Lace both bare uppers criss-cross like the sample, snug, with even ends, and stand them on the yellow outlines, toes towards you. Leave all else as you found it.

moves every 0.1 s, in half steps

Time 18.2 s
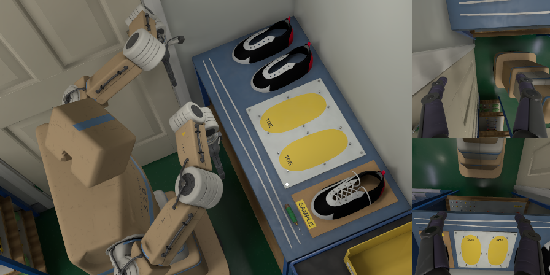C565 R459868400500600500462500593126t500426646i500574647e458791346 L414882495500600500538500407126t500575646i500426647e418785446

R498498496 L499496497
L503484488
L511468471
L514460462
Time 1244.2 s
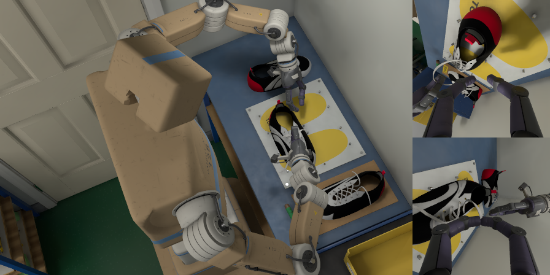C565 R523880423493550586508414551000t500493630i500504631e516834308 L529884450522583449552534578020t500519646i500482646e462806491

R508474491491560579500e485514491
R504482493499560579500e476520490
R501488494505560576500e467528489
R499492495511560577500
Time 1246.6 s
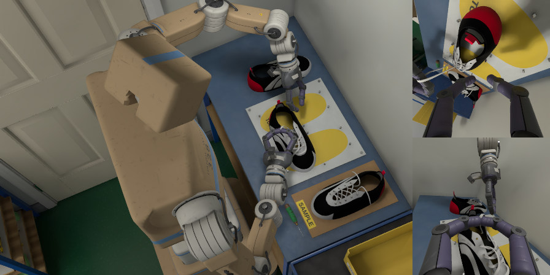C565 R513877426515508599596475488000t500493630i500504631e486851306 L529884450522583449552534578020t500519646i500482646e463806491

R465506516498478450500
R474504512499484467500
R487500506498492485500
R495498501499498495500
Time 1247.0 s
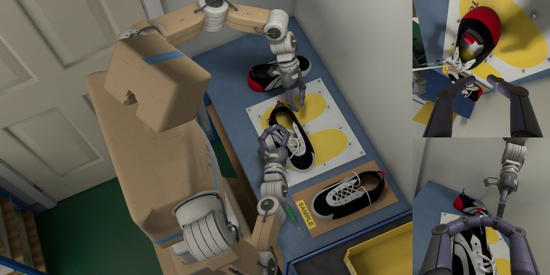C565 R508879429505507600587451499000t500493630i500504631e490850308 L529884450522583449552534578020t500519646i500482646e463806491

hold
hold
hold
R493510500494506491500
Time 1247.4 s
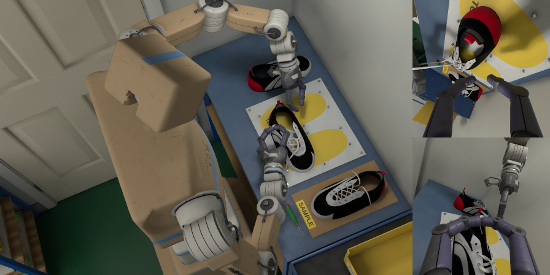C565 R508879429505507600587450499000t500493630i500504631e490850308 L529884450522583449552534578020t500519646i500482646e463806491

R489522503485514482500
R486530503480520476500
R485532505478522475500
R489520503484516483500
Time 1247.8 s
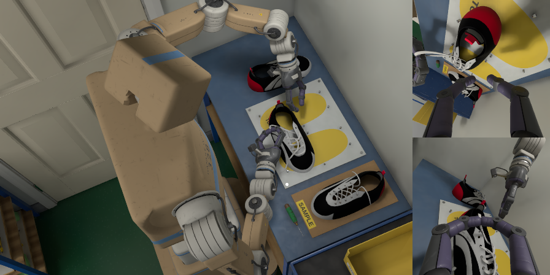C565 R506884430516517597580440497000t500493630i500504631e484852310 L529884450522583449552534578020t500519646i500482646e463806491

R495508501494508491500
hold
hold
hold
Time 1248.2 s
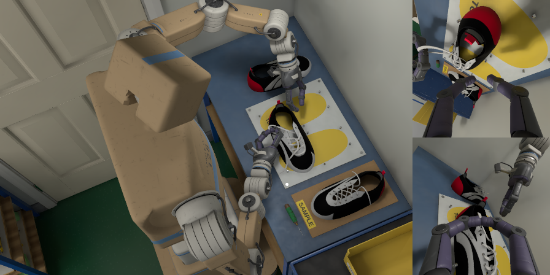C565 R506886430523520595576435496000t500493630i500504631e482853311 L529884450522583449552534578020t500519646i500482646e463806491

hold
hold
R501504494500502488500
R504508490504502479500
R502506492503502483500
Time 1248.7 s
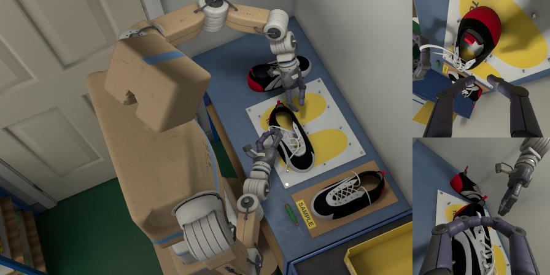C565 R506888429525517595570428495000t500493630i500504631e481853311 L529884450522583449552534578020t500519646i500482646e463806491

R500502496502502489500
hold
hold
hold
R501496498502500501500
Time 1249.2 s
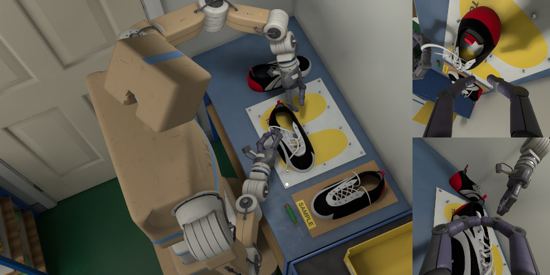C565 R506888429526516595567426494000t500493630i500504631e480853311 L529884450522583449552534578020t500519646i500482646e463806491

R504496498
R504498500
R503500499
R502500501
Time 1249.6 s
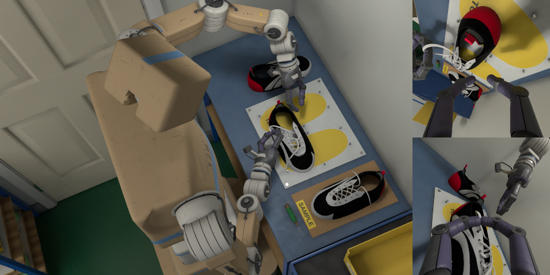C565 R507888430526516595568427493000t500493630i500504631e480853312 L529884450522583449552534578020t500519646i500482646e463806491

R503504499
R503506502
R503506502
R502504501
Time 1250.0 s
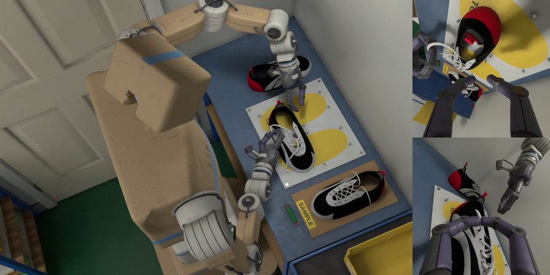C565 R508890430526516595568427493000t500493630i500504631e481853313 L529884450522583449552534578020t500519646i500482646e463806491

hold
hold
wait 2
R503506499500498500500
R504512500499496497500
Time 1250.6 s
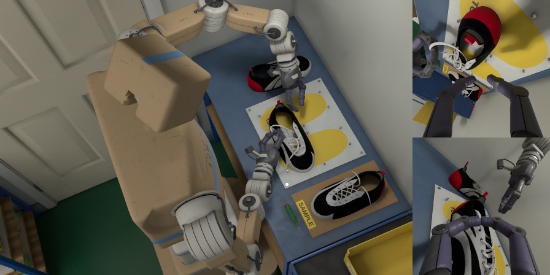C565 R509891430525516595568427494000t500493630i500504631e481853314 L529884450522583449552534578020t500519646i500482646e463806491

R507512500496492491500
R508506498494486487500
R511504497494480482500
R508504498494476480500
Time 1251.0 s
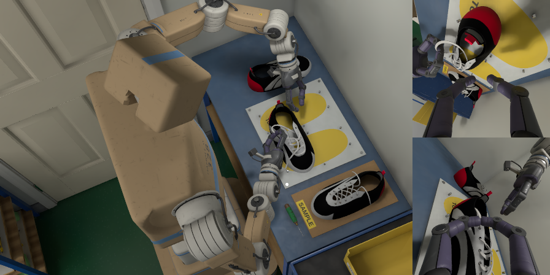C565 R510893431517517597560420504000t500493630i500504631e486852315 L529884450522583449552534578020t500519646i500482646e463806491

R508506498491474476500
R507508500489474477500
R507512500490472475500
R506514501491474476500
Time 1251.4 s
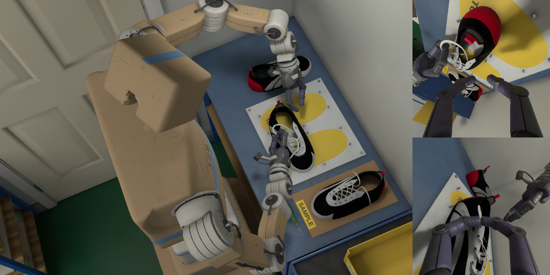C565 R512896431502523597543412520000t500493630i500504631e496848316 L529884450522583449552534578020t500519646i500482646e463806491

R504510500495482485500
hold
hold
hold
hold
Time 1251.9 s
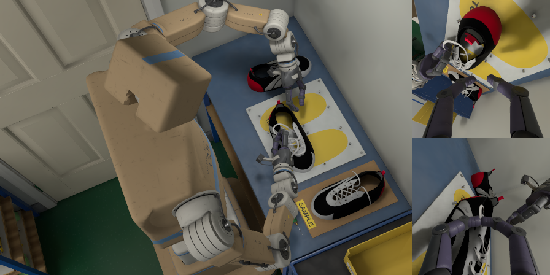C565 R512897431497524597538411524000t500493630i500504631e500846318 L529884450522583449552534578020t500519646i500482646e462806491

R500496500507508511500
R502494501514514523500
R502494501521520531500
R503492502524522533500
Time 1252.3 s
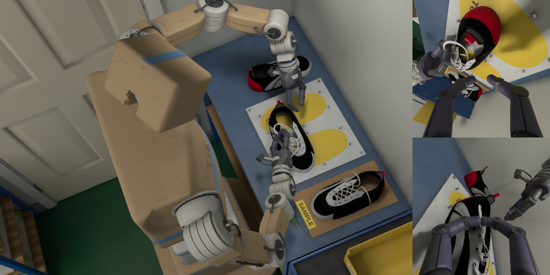C565 R513896432503516599551415512000t500493630i500504631e495848320 L529884450522583449552534578020t500519646i500482646e463806491

R501494503520520529500
R500496500514514520500
R498496499507508511500
hold
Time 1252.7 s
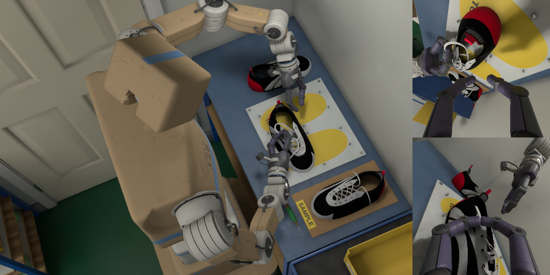C565 R513896432511506599565424497000t500493630i500504631e488851323 L529884450522583449552534578020t500519646i500482646e463806491

hold
hold
hold
L494496494509522489500t500495500i500505500
L489496491521546478500
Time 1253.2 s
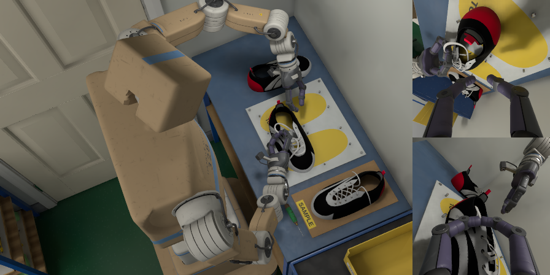C565 R513896432512506599565424497000t500493630i500504631e488851323 L529884450521584449557531576019t500518646i500483647e463805491

L488494488529564468500t500495500i500505500
L487494487534574464500t500495500i500505500
L487496487534578464500t500495500i500505500e510470499
L484498488531576468500t500495500i500505500e513466498
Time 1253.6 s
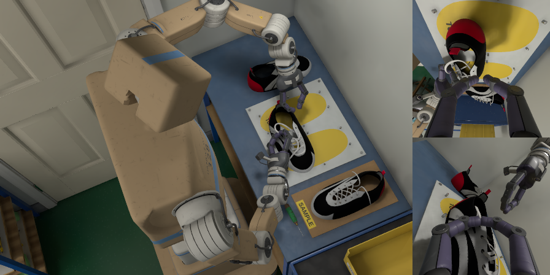C565 R513896432512506599565424497000t500493630i500504631e488851323 L527883448519589458591500541005t500511646i500489647e464800492

L484500488531574472500t500495500i500505500e517470492
L487500487530574474500t500495500i500505500
L488500488529574476500t500498499i500504499
L487502487530576478500t500491496i500514494
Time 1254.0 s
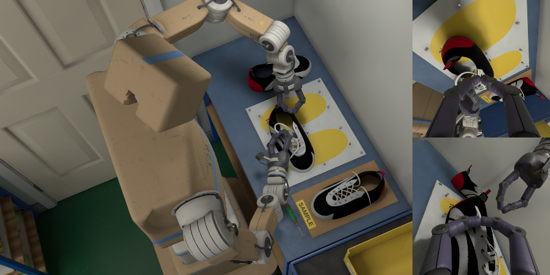C565 R513896432512506599565424497000t500493630i500504631e488850323 L524884446517593468597477487000t500507647i500492647e467795490

L487502487529578480500t500495498i500507497
L487502487529582483500
L486504489528582484500
L487508490527578486500t500497498i500505498
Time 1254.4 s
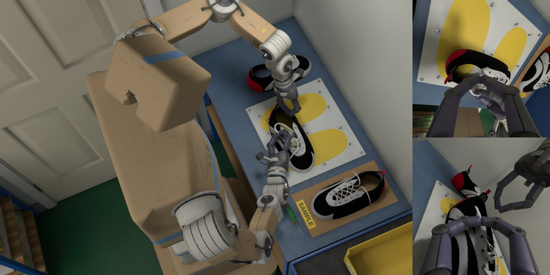C565 R513895432512506599565424497000t500493630i500504631e488850323 L521885444514596478569474432000t500506646i500493647e471790486

L489516491521560489500
L492526490516546493500i500505498
L494534491511530497500
L494540494508518498500
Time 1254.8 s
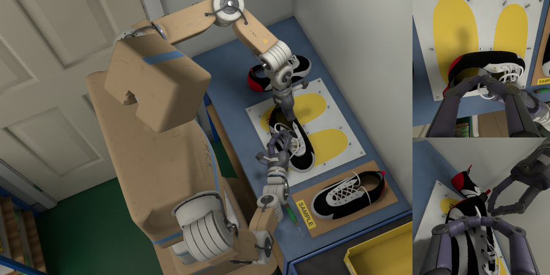C565 R513896432512506599565424497000t500493630i500504631e488850323 L520890443513598484541480411000t500506646i500493647e475790480

L494538494508508498500i500504498
L496532495508500498500
L498526496507494497500
L498520496504492498500t500497499
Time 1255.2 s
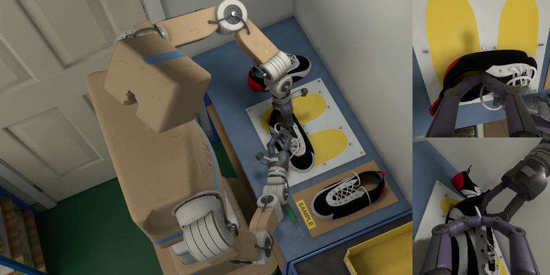C565 R513895432512506599565424497000t500493630i500504631e488850323 L520899442514598490537485408000t500506646i500493647e476795476

L497508493500496500500
L500498488495500501500
L500492484491502504500t500494497i500509496
L500488484488502504500t500486493i500520489
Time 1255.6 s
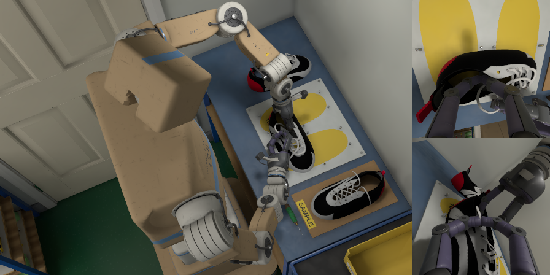C565 R513896432512506599565424497000t500493630i500504631e488850323 L520900440513598487538483409000t500506646i500493646e476796475

L499484486488500504500t500479488i500530481
L500484488488498504500
L499488490491496506500t500488493i500521488
L499492490495494509500t500501498i500504496
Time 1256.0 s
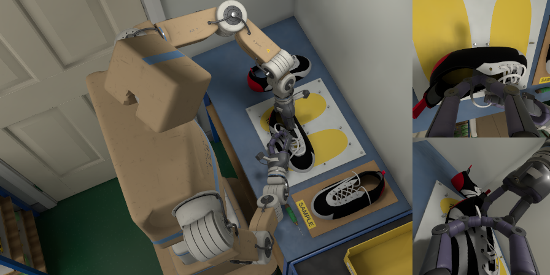C565 R513896432512506599565424497000t500493630i500504631e488850323 L520897438509597479540477411000t500505645i500494646e476796476

L499496490500492512500t500511501i500492501
L500498493503492514500t500511501i500490501
L499498495504494512500
L498498496502496508500
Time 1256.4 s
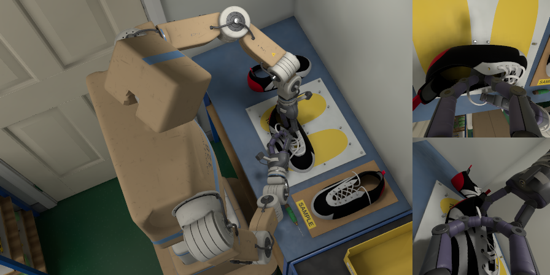C565 R513896432512506599565424497000t500493630i500504631e488850323 L520897437503598480546481413010t500515646i500488646e478796471

hold
hold
hold
hold
hold
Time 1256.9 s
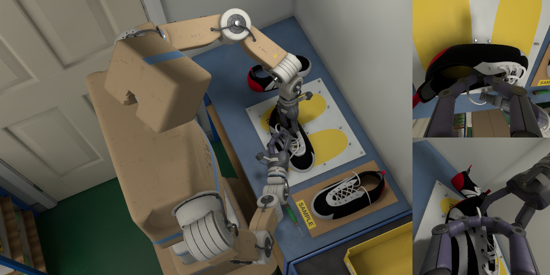C565 R513896432512506599565424497000t500493630i500504631e488850323 L520897436501598481547483414016t500517646i500485647e479796469

L501498491513502506500
L504498486524504510500
L504500482526504511500
L504502486518504509500
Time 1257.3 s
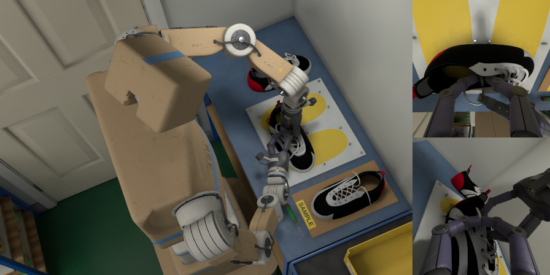C565 R513895432512506599565424497000t500493630i500504631e488850323 L521898434494600494546498411016t500517646i500484647e482796457

L501504491511502505500
L498504496
hold
hold
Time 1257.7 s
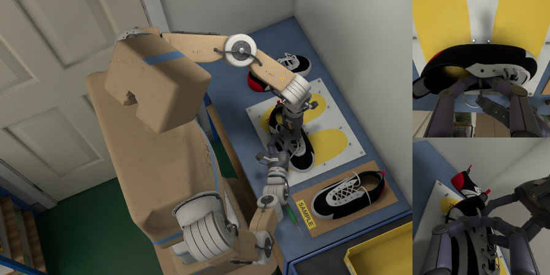C565 R513896432512506599565424497000t500493630i500504631e488850323 L521899434493600498545501411016t500517646i500484647e483798450

hold
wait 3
L495498501
hold
hold
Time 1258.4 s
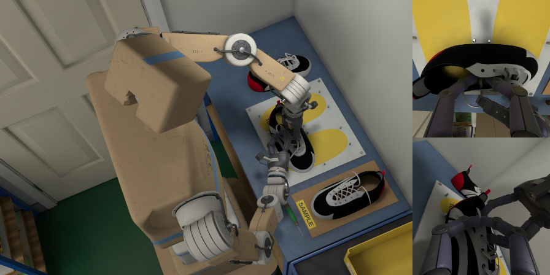C565 R513895432512506599565424497000t500493630i500504631e488850323 L521899434493600498545501411016t500517646i500484647e483798451

L497496501
hold
Lt500495500i500505500
hold
Lt500495500i500505500
Lt500495500i500505500
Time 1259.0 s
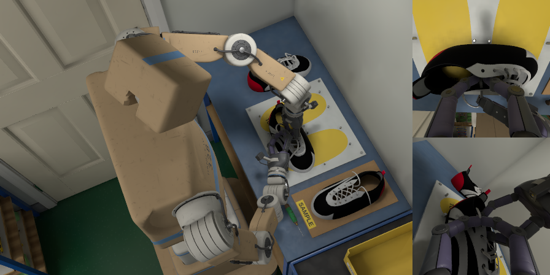C565 R513896432512506599565424497000t500493630i500504631e488850323 L521899434493600498545501411006t500511646i500489647e483798451

Lt500495500i500505500
Lt500495500i500505500
Lt500495500i500506500
Lt500494499i500506499
Lt500493499i500508499
Lt500492496i500511495
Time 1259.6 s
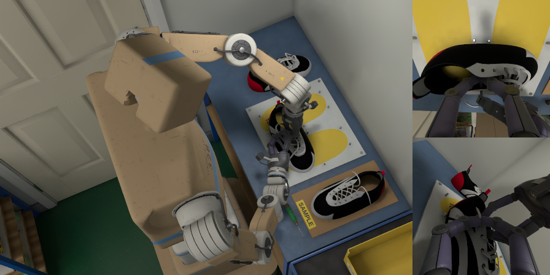C565 R513896432512506599565424497000t500493630i500504631e488850323 L521899434493600498545501411000t500508648i500492649e483798451

Lt500484492i500523488
Lt500476486i500534479
Lt500474485i500535477
Lt500475486i500535478
hold
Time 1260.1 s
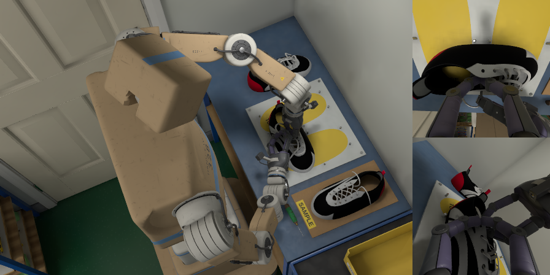C565 R513896432512506599565424497000t500492631i500505631e488850323 L521899434493600498545501411000t500504646i500495648e483798451

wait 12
L497498501
L499498502
hold
hold
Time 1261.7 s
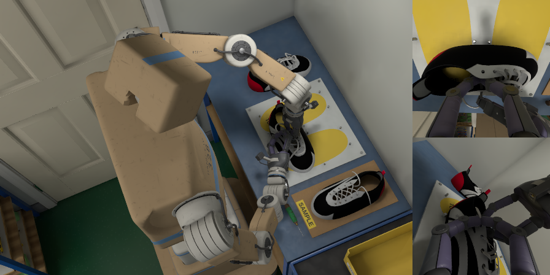C565 R513895432512506599565424497000t500492631i500505631e488850323 L521899434493600498545501411000t500504646i500495648e483798450

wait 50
Lt500484491i500526484
Lt500498496i500509493
Lt500510500i500493499
Lt500511500i500490499
Lt500509501i500490501
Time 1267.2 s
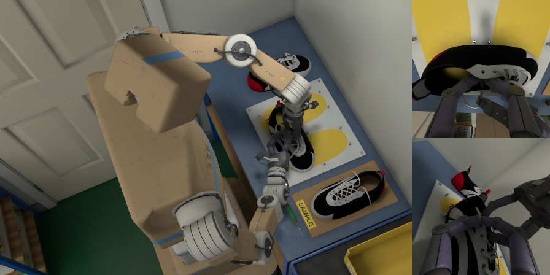C565 R513895432512506599565424497000t500492631i500505631e488850323 L521899434493600498545501411009t500514646i500489646e483798450

hold
hold
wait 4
L496498500
L494498499499500502500
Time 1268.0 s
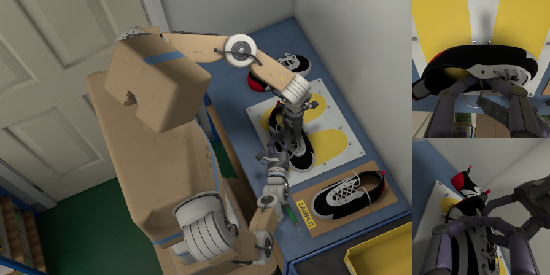C565 R513895432512506599565424497000t500492631i500505631e488850323 L521899434493600498545501411015t500516646i500484647e483798450

hold
L496496500
hold
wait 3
L495498501493500493500
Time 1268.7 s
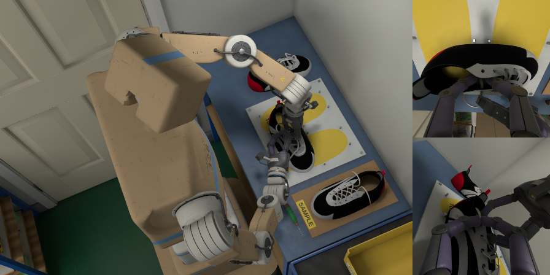C565 R513895432512506599565424497000t500492631i500505631e488850323 L521899434492600497545501411015t500516646i500484647e483798450

L493500503484498488500
L495500504477498484500e478506590
L496498502475500483500
L495498501482500487500
